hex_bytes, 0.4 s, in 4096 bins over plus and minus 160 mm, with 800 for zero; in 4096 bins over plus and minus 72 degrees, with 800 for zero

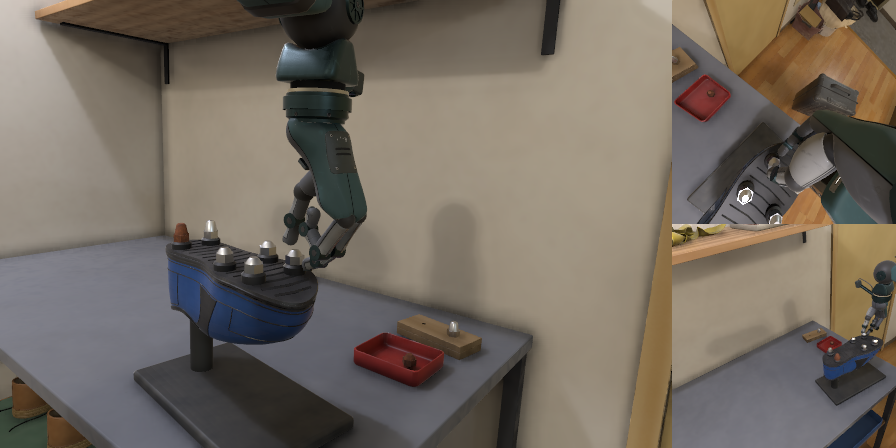R -32 115 497, -43 80 42, 57 60 -56, 11, tips 15 29 124, 15 66 125, 7 44 71. Base. Camera 328, 1 17 98, 100 -4 0

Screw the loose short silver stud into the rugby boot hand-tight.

85A7E78187FD50441EDFA7FE7F27FF8008008008017FF820800800800
